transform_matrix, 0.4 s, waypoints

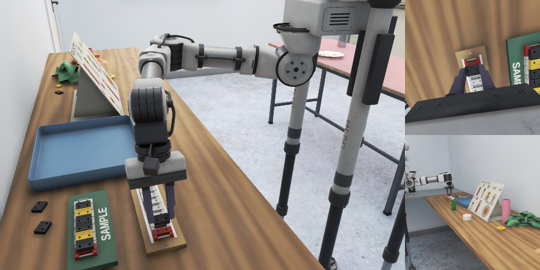R 663 328 58, -3 21 -98, 99 11 0, 31. Base. Camera 696 867 501, -19 -87 -44, -98 21 0
matrix: -0.110 0.994 -0.027 0.663 0.971 0.113 0.209 0.328 0.211 -0.003 -0.978 0.058; gripper: 0.031
base: 0.000 0.000 0.000

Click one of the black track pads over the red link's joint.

matrix: -0.103 0.994 -0.024 0.664 0.972 0.106 0.210 0.332 0.211 -0.002 -0.977 0.043; gripper: 0.000
